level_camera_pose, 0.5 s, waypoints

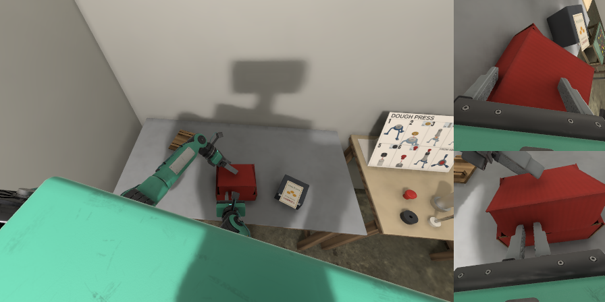R 14 815 323, -2 58 81, 100 0 2, 14. L 22 818 467, 74 64 -20, 28 -56 -78, 96. Base. Camera 916, 0 83 56, 100 0 0
R503704331498558581600500502014 L505705367574564480528444422096 B500500500

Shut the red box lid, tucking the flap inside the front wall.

R504701333498558582600500502015 L506705366574564478528442423095
